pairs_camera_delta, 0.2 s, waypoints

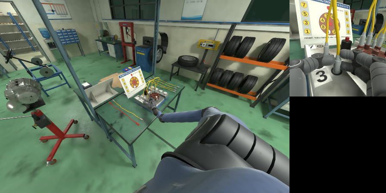R 38 37 1244, -34 -51 79, 94 -26 24, 9, tips 0 -17 157, 15 12 159, -15 16 160. Base. Head -40 39. Camera 1732, 0 -77 -64

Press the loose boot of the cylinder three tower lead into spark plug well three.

position x=-1 y=-1 z=-1 rotation rx=+0.1 ry=-0.1 rz=+0.1 grip=+14 thumb thumb_x=+0 thumb_y=-8 thumb_z=+2 index index_x=+0 index_y=+11 index_z=+1 middle middle_x=+0 middle_y=+7 middle_z=+0 | base forward=+0 left=+0 turn_left=+0.0 | head pan=+0.1 tilt=+0.0
